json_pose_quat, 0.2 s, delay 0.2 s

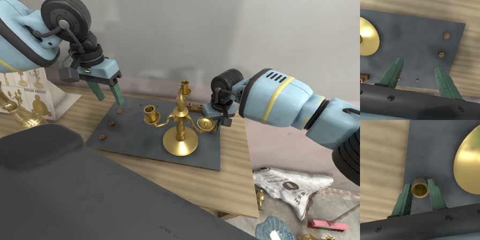R 534 56 52, -1 0 -100, -63 78 0, 30. L 372 375 213, 0 0 -100, -17 99 0, 60. Base. Head 26 50. Camera 170 33 497, 58 28 -76, 43 -90 0
{"right": {"position": [0.534, 0.056, 0.052], "rotation": [0.003, 0.333, -0.943, -0.001], "gripper": 0.030}, "left": {"position": [0.372, 0.375, 0.213], "rotation": [0.000, 0.083, -0.997, -0.001], "gripper": 0.060}, "base": [0.000, 0.000, 0.000], "head": [0.449, 0.869]}

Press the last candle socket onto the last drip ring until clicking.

{"right": {"position": [0.533, 0.056, 0.080], "gripper": 0.018}}
